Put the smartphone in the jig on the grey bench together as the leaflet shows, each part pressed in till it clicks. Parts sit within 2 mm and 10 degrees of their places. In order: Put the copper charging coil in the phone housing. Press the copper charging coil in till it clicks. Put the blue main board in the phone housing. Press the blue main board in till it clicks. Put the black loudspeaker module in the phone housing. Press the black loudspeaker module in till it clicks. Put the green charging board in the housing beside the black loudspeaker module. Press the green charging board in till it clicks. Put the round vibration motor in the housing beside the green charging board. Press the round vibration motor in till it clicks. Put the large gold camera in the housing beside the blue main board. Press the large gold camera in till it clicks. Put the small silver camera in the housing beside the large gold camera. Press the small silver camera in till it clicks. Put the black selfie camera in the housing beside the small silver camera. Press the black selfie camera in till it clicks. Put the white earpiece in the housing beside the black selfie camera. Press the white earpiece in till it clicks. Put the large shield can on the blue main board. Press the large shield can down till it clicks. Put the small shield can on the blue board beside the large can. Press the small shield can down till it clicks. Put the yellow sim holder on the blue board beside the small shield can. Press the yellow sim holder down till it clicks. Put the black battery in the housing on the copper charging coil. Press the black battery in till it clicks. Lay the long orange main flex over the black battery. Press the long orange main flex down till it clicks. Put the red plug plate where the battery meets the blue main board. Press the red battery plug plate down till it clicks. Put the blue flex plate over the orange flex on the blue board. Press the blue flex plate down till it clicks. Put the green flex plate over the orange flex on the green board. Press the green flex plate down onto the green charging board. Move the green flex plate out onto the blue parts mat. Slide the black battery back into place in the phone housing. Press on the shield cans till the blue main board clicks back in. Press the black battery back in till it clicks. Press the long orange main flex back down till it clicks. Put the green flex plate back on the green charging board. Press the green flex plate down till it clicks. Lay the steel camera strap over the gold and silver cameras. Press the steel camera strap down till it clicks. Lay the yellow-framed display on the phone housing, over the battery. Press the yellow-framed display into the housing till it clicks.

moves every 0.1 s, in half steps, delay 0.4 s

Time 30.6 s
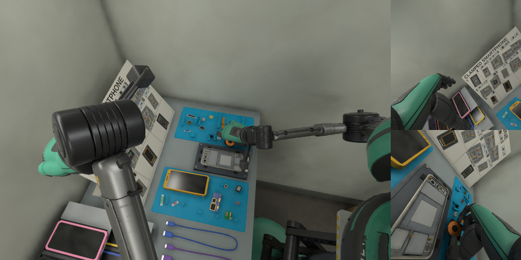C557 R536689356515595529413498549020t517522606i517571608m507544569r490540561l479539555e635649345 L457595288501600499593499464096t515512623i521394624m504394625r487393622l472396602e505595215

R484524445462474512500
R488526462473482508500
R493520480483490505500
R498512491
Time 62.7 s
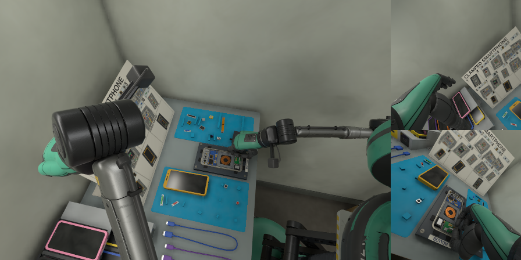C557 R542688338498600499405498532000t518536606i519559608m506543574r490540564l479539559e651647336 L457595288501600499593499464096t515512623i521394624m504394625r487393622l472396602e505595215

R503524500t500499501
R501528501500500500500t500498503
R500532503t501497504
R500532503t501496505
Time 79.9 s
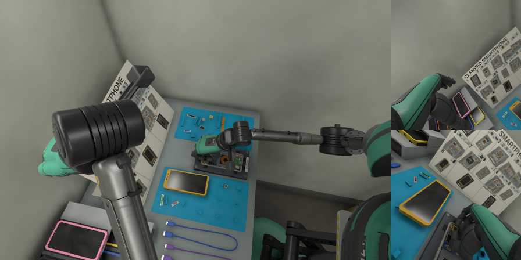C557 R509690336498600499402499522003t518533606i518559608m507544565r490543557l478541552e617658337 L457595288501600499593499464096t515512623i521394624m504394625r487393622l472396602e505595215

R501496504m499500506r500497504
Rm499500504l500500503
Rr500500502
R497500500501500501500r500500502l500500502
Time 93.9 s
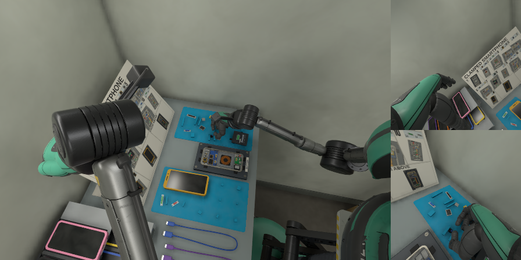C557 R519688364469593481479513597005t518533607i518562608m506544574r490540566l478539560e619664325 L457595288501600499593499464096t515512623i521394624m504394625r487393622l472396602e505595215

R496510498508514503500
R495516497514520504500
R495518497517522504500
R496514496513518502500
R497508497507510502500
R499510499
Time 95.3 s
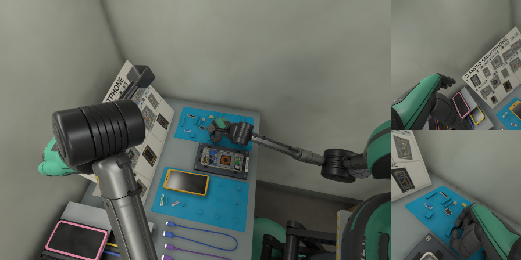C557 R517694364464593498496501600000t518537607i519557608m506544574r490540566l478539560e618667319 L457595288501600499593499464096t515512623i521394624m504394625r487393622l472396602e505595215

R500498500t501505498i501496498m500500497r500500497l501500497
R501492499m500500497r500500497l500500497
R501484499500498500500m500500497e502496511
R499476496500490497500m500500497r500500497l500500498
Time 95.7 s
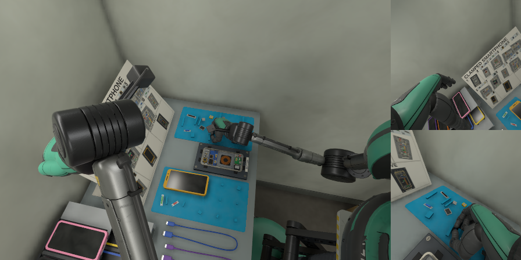C557 R517694364464593498496501600000t517535606i519555608m506543574r490540565l479539559e618667319 L457595288501600499593499464096t515512623i521394624m504394625r487393622l472396602e505595215

R495468491502478493500t500504498m500500497r500500497l500501498
R491466481502462487500
R489466475504450483500m500500497r500501498l500501498
R486476472507444481500
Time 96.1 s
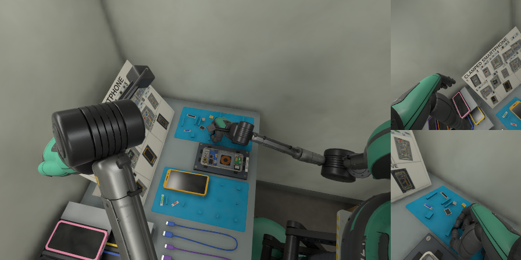C557 R517692364464593498496501600000t518536606i519555608m506544569r490540561l479539556e618666319 L457595288501600499593499464096t515512623i521394624m504394625r487393622l472396602e505595215

R486486472507444481500
R488496471508444482500m500501499r499502499l500501499
R488498471511444485500
R489500470514444485500
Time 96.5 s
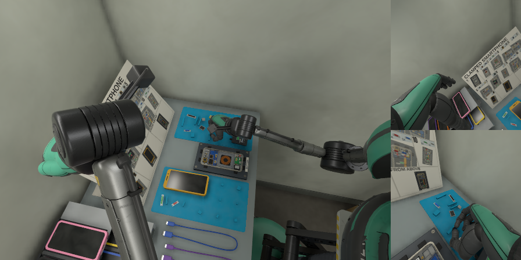C557 R516686360473596492471500596000t518536606i519555608m506544566r490540558l478540553e618664326 L457595288501600499593499464096t515512623i521394624m504394625r487393622l472396602e505595215

R489502470515444487500
R486506469515444490500
R486510469516446491500
R489512472515450492500
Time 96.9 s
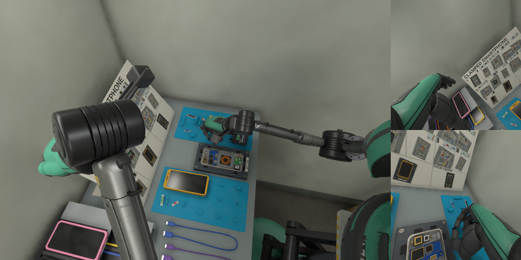C557 R514684354490599492435500576000t518536606i519555608m506544564r490542557l478541552e618660334 L457595288501600499593499464096t515512623i521394624m504394625r487393622l472396602e505595215

R492512475512458495500
R495510483509472498500
R498506491506484500500
hold
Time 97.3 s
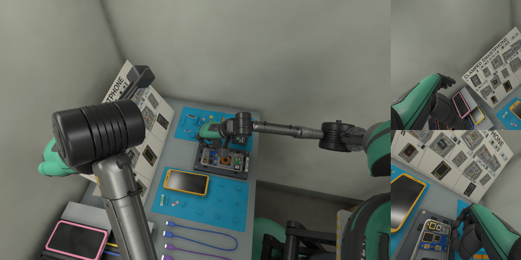C557 R512686348500600502410499544000t518536606i519555608m506545564r490543557l478542552e617656340 L457595288501600499593499464096t515512623i521394624m504394625r487393622l472396602e505595215

R500500500500498500500
hold
hold
hold
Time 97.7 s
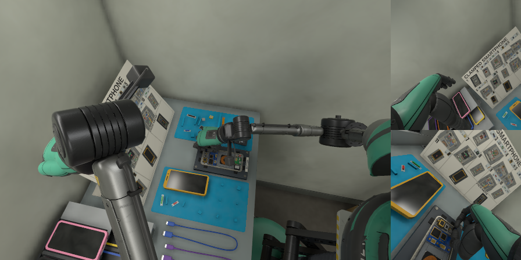C557 R510688344501599510403499522000t518536606i519555608m506545564r490543557l478542552e618654343 L457595288501600499593499464096t515512623i521394624m504394625r487393622l472396602e505595215

R500504500
R501510499500502500500
R501512499
R500508500t500503499i500497499
R500504500t500501500i500499500
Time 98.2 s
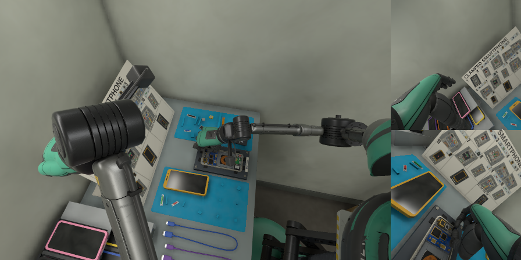C557 R510688344501599510402499521000t518536606i519555608m506545564r490543557l478542552e618654343 L457595288501600499593499464096t515512623i521394624m504394625r487393622l472396602e505595215

Rt500499500i500501500
Rt500498500i500502500
hold
Rt500500499i500503500m500499504r500498503l501498502
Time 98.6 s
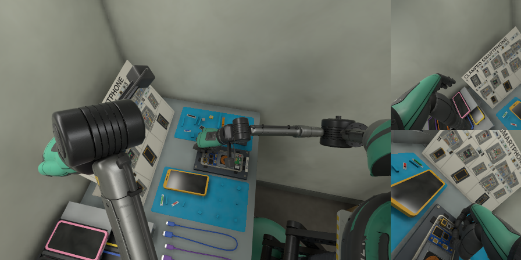C557 R510690344501599510402499522000t518536607i519555608m506545564r490543557l478542552e618654342 L457595288501600499593499464096t515512623i521394624m504394625r487393622l472396602e505595215

Rt500501500m500499507r500498504l500499503
R501494499m500499507r500499503l500500504
R500486500m500500506r501498504l500500503
R501484507i499500500l500500503
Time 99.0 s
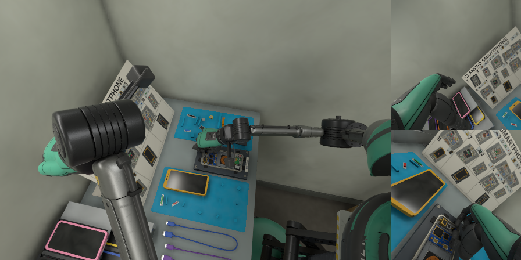C557 R510690344501599510402499522002t517534606i519557608m506545564r490543557l478542552e618654342 L457595288501600499593499464096t515512623i521394624m504394625r487393622l472396602e505595215

R503484513r500499503
R504490510m500500501r500501503l501499503
R501496504
hold
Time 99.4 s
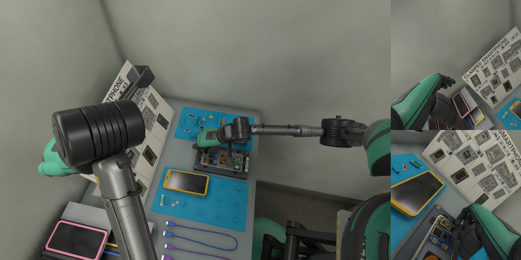C557 R510688344501599510402499522001t518535606i519559608m506543573r490540562l478540556e618654343 L457595288501600499593499464096t515512623i521394624m504394625r487393622l472396602e505595215

hold
R492504497492500509500
R485508495486500520500
R487506498487500519500
R492504499491498514500
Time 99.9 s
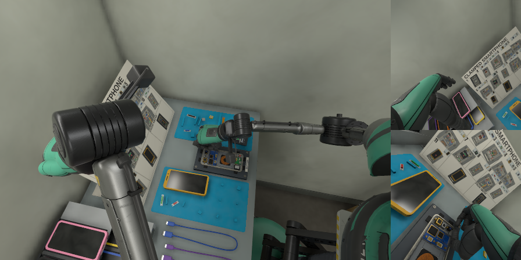C557 R511687346501599510402499522001t518535607i518559608m506543574r490540566l479539560e618653344 L457595288501600499593499464096t515512623i521394624m504394625r487393622l472396602e505595215

R496508498
R499516499
R499520499
R501524499
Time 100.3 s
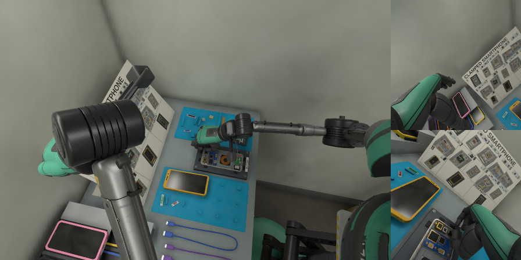C557 R508688345491600503403491522001t518535607i518559608m506543574r490540566l479539560e621654342 L457595288501600499593499464096t515512623i521394624m504394625r487393622l472396602e505595215

R501528499
R500532500t500498503
R499532501
R499526501t501496506
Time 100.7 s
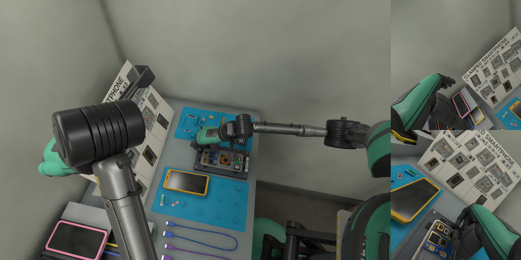C557 R507690345488599501403488522000t517536605i518559608m506543574r490540566l479539560e621655341 L457595288501600499593499464096t515512623i521394624m504394625r487393622l472396602e505595215

R499506501t501495508
R497484503t501494508e499492511
R498468507t501494507
R504460510t500495504
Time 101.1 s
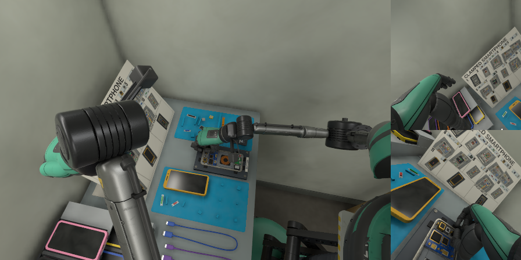C557 R508691345487599501403487522000t517538601i518559608m506543574r490540566l479539560e622655341 L458594288500600500593500464096t515512623i521394624m504394625r487393622l472396602e505595215

R505470506t500501499
R503488500t500503497
hold
R499500501
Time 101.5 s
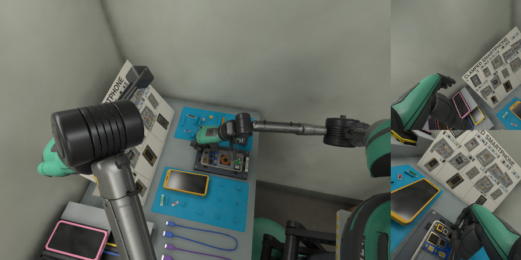C557 R507688346489599501403489522003t518533609i518559608m506543574r490540566l479539560e621653343 L457595288501600499593499465096t515512623i521394624m504394625r487393622l472396602e505595215

hold
hold
R504500504500490500500t500497499i500502499
R511500509500476500500
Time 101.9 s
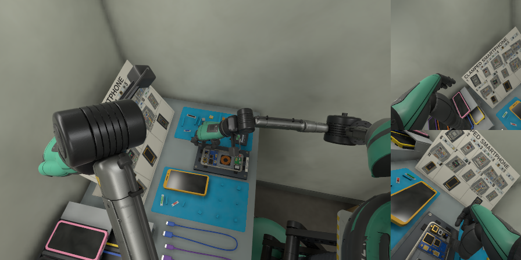C557 R508684346488599501403488522002t518534607i518559608m506543574r490540566l479539560e621652344 L458595288501600499593499464096t515512623i521394624m504394625r487393622l472396602e505595215

R516502515500460500500i500502500
R519502521499446499500
R520500522499440499500
R520498522499440501500
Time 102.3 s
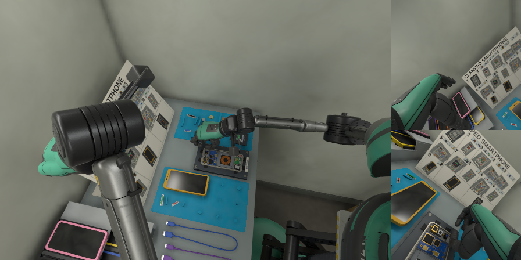C557 R508684347488599501403489519002t518535607i518560608m506543574r490540566l479539560e622652345 L457595288501600499593499464096t515512623i521394624m504394625r487393622l472396602e505595215

R520498522499440501500
R521498521500440500500
R521500521500440500500
R521502521500440500500
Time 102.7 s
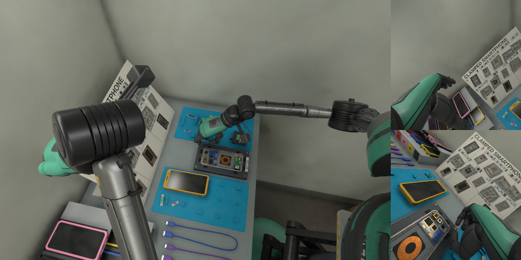C557 R512685351490599497402489484005t518532606i518561608m506543574r490540566l479539560e624643353 L457595288501600499593499464096t515512623i521394624m504394625r487393622l472396602e505595215

R521506521500440500500
R521510521501440499500
R519512518501446499500
R516512515501454499500
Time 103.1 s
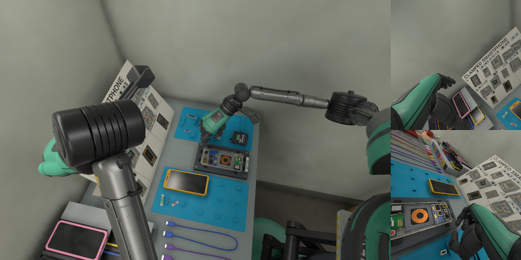C557 R516685355491599493418489444006t518532606i518561608m506543574r490540566l479539560e620639357 L457595288501600499593499464096t515512623i521394624m504394625r487393622l472396602e505595215

R511510509501468499500
R507506505501484499500
R504504502500494500500
hold
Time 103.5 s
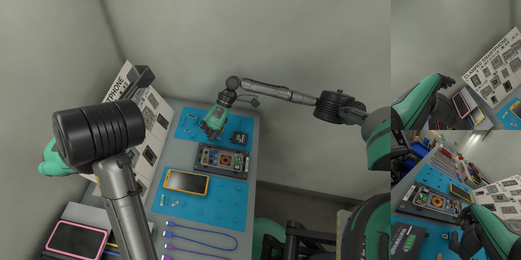C557 R521687360494599491448489415006t518532606i518561608m506543574r490540566l479539560e611638357 L457595288501600499593499464096t515512623i521394624m504394625r487393622l472396602e505595215

hold
hold
hold
R504516499
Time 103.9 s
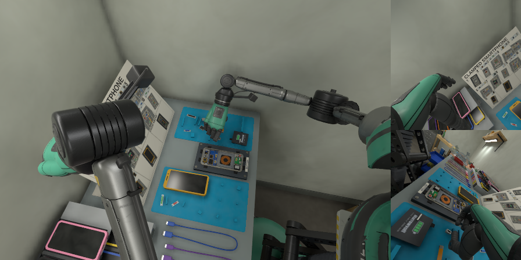C557 R522688361496599491462490408006t518532606i518561608m506543574r490540566l479539560e606638357 L457595288501600499593499464096t515512623i521394624m504394625r487393622l472396602e505595215

R509532498
R506532498
R503520500t500502501i500497500
Rt500505500i501495500
Ri501495500
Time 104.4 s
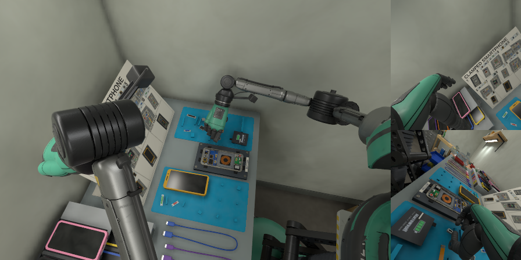C557 R523691361496599491462490408006t518532606i518561608m506543574r490540566l479539560e606638357 L457595288501600499593499464096t515512623i521394624m504394625r487393622l472396602e505595215

Ri501495500
Ri500495500
R500500500t500497500i500499499
Rt500500499i500498498m500500499r500500499l500500499
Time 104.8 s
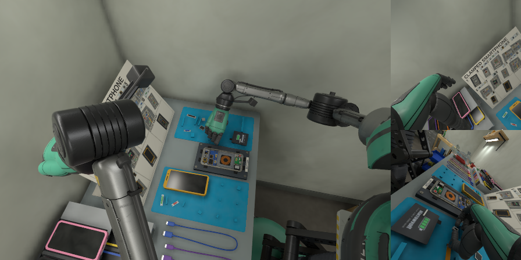C557 R523694361496599491462490408001t518535606i519558608m506543574r490540566l479539560e607640356 L457595288501600499593499464096t515512623i521394624m504394625r487393622l472396602e505595215

Rt500502498i500498498m500500497r500500497l500500497
Rt500503498i500496498
R500496500t500503499m500500497r500500497
R500492500m500500497r500500497l501501498
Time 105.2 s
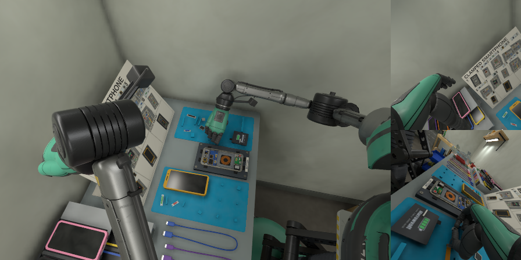C557 R523694361496599491462490408000t518535606i519555608m506543574r490540566l479539560e607640356 L457595288501600499593499464096t515512623i521394624m504394625r487393622l472396602e505595215

R501492499501510499500m500500497l501501498
R504496496503522497500m500500497r500500497l500501498
R510500496506538495500t501504498m500500497l500500498
R511500498507550496500
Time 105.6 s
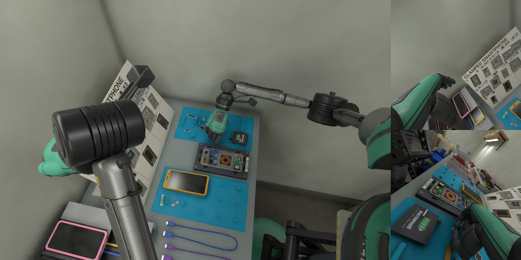C557 R523694361496599491462490408000t518535606i519554607m506544571r491540562l479539557e607640356 L457595288501600499593499464096t515512623i521394624m504394625r487393622l472396602e505595215

R511498498507550496500t500504498m500501498r499501499l500501498
R509498495504542496500
R506498498503528497500
R503500497501516499500m500500499r500501499
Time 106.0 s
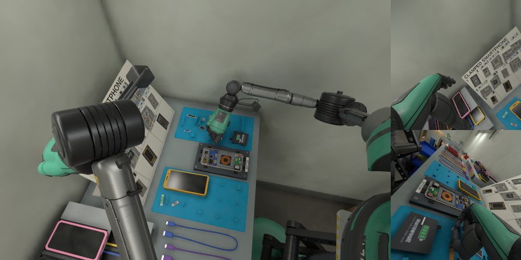C557 R525694360497600495444494418000t518535606i519554607m507544567r491540559l479540554e613640356 L457595288501600499593499464096t515512623i521394624m504394625r487393622l472396602e505595215

R501504499
R500506500501502499500t500503499i500497499
Rt500501500i500499500
R500500500500500500500t500499500i500501500m500500501r500499501
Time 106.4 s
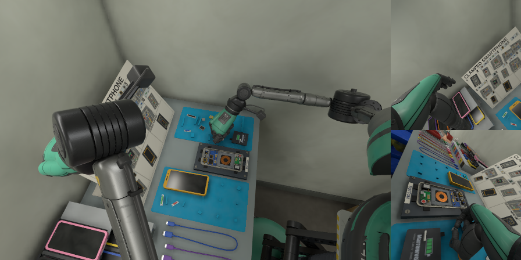C557 R527693360499600498424498435000t518535606i519554607m507545565r490541558l478541552e623638357 L457595288501600499593499464096t515512623i521394624m504394625r487393622l472396602e505595215

Rt500498500
Rt500497500i500503500
Rt500498500i499505500m500500502r500500502l500498502
Rt500501500m500500506l500498504
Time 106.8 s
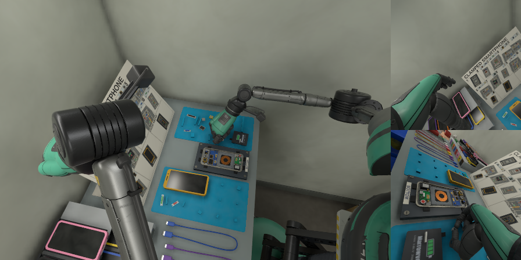C557 R527694360499600499422499437000t517535606i519554608m507544564r490542558l478541552e624638357 L457595288501600499593499464096t515512623i521394624m504394625r487393622l472396602e505595215

Rt500501500m500499507r500501504l500500503
R500498500i500501500r500500504l500500503
R500490500m500500503l500500503
R500482500500502500500t500497500i500503500r500500502l500500502
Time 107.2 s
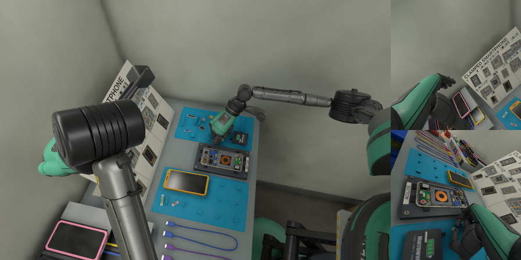C557 R527694360499600498423498437004t517533606i518558608m507544566r490541559l478540553e624638357 L457595288501600499593499464096t515512623i521394624m504394625r487393622l472396602e505595215

R501484501500510500500m500500502r500500502
R503492500500522500500l501500501
R503496500500538500500
R503496500500552500500r500499501
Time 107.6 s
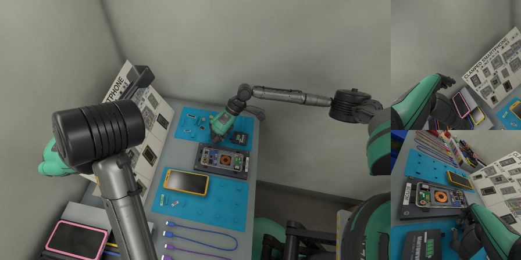C557 R527693360499600498422498437003t517534606i518560608m507544573r490541564l478540558e624638357 L457595288501600499593499464096t515512623i521394624m504394625r487393622l472396602e505595215

R503496500500558500500l500499501
R501494501500558500500
R501496501500558500500
R501496501500558500500e522512486
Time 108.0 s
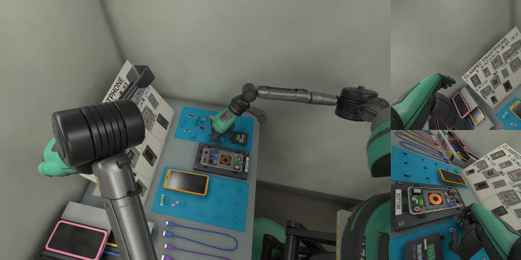C557 R527691360499600498411499454007t517531606i518563608m507543575r490541565l479540559e628636358 L457595288501600499593499464096t515512623i521394624m504394625r487393622l472396602e505595215

R501494501500558500500
R504496502500558500500
R504496502500558500500
R503496500500558500500
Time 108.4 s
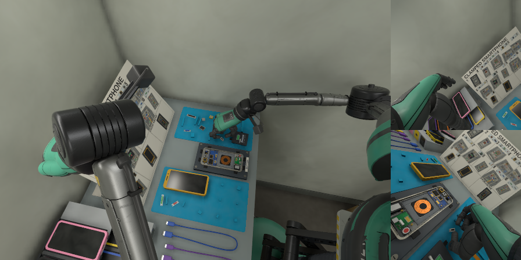C557 R528691361499600498400499495007t517531606i518563608m507543575r490540566l478539560e635633357 L457595288501600499593499464096t515512623i521394624m504394625r487393622l472396602e505595215

R501496501501558499500
R503496500501558499500
R503496500500552500500
R503496500500544500500
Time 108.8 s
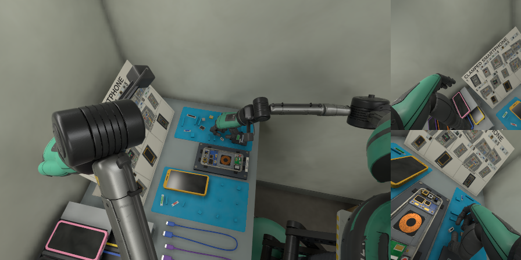C557 R528690361498600498407499537007t517531606i518563608m507543575r490540566l478539560e637640352 L457595288501600499593499464096t515512623i521394624m504394625r487393622l472396602e505595215

R501498499501530499500
R500498500501516499500
hold
hold
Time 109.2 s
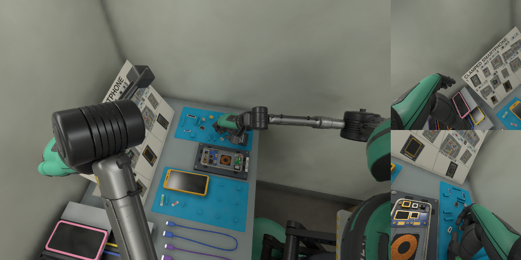C557 R529689361498600498428499570007t517531606i518563608m507543575r490540566l478539560e634649345 L457595288501600499593499464096t515512623i521394624m504394625r487393622l472396602e505595215

hold
R501500499500500500500
hold
hold
hold
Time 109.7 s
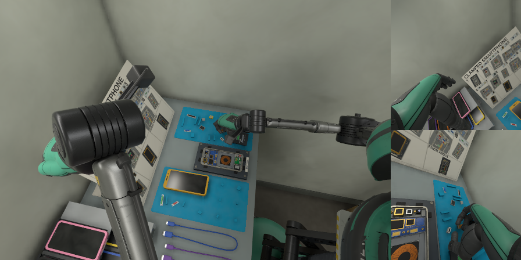C557 R529689361498600499436499577007t517531606i518563608m507543575r490540566l478539560e631652343 L457595288501600499593499464096t515512623i521394624m504394625r487393622l472396602e505595215

R495516497500496500500
R493530495500494500500
R495530497
R499520499500498500500t500502500i500497500
Rt500505500i500495500
R501502499
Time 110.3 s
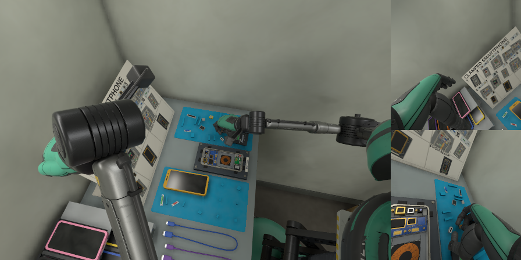C557 R528691361498600499435500576007t517531606i518563608m507543575r490540566l478539560e631652343 L457595288501600499593499464096t515512623i521394624m504394625r487393622l472396602e505595215

Ri500495500
Rt500499499i500498499m500500499
R500502500t501502498i501496497m500500497r500500498l501500498
R500500500r500500497
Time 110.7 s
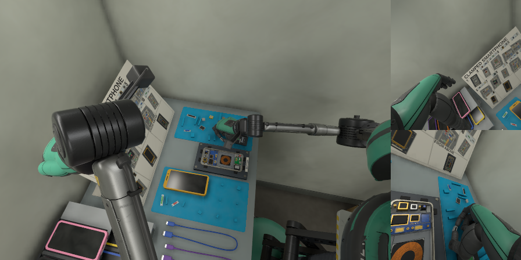C557 R528694361498600499434500575003t517534606i518560608m507543575r490540566l478539560e631653342 L457595288501600499593499464096t515512623i521394624m504394625r487393622l472396602e505595215

R500494500t501504498i501496498m500500497r500500497l501500497
R499484499500498500500t500504499m500500497r500500497
R492468494500490500500m500500497r500500497l500500497
R482456486500480500500m500500497r500500497
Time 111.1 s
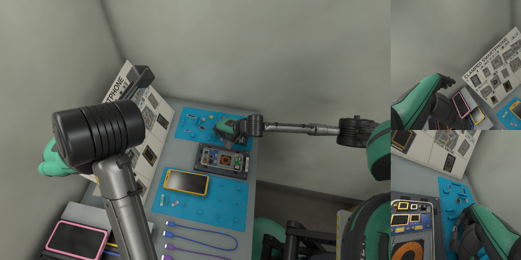C557 R528695361498600499434500575003t517533606i518559608m507543573r490540565l479539559e631653342 L457595288501600499593499464096t515512623i521394624m504394625r487393622l472396602e505595215

R469458474500466500500
R461470465500456500500m500500497r500501498l500501498
R456486462500450500500
R457500463499450501500
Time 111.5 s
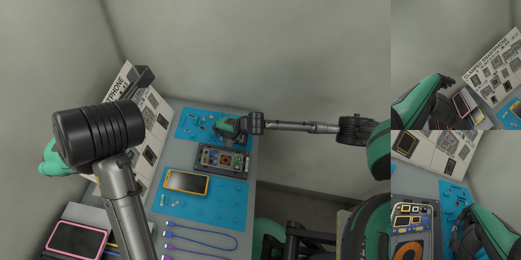C557 R527690360498600499430500572003t517533607i519559608m507544569r490540561l479539555e631652343 L457595288501600499593499464096t515512623i521394624m504394625r487393622l472396602e505595215

R460512466499456501500t501504498m500501498r499501499l500501499
R466518471499462501500
R479516479499474501500
R489512488500486500500i500497499r500501499
